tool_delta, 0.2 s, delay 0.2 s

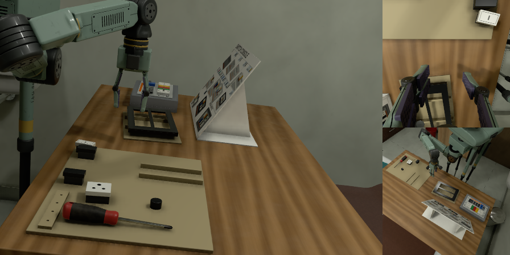R -119 329 1229, 1 100 1, -100 1 -3, 58. Base. Camera 454, 4 29 96, 99 -14 0

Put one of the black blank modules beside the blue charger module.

R604552506500501500500 B500500500
